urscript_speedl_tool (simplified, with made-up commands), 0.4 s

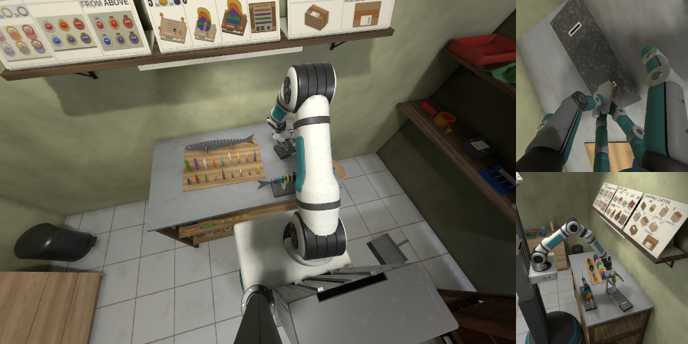R 161 791 687, 30 92 26, -83 38 -41, 3, tips 0 -9 146, 89 -29 145, 6 7 146, -7 7 146, -89 -29 145. Base. Head -14 59. Camera 897, 0 86 51, 100 0 0

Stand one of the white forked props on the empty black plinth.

speedl(in_tool([0.001, 0.001, 0.002, 0.00, 0.00, 0.00]), a=5)
rq_move(255)
set_thumb([0.000, 0.000, 0.000])
set_index([0.000, 0.000, 0.000])
set_middle([0.000, 0.000, 0.000])
set_ring([0.000, 0.000, 0.000])
set_little([0.000, 0.000, 0.000])
set_base([0.000, 0.000, 0.000])
set_head([0.00, 0.00])
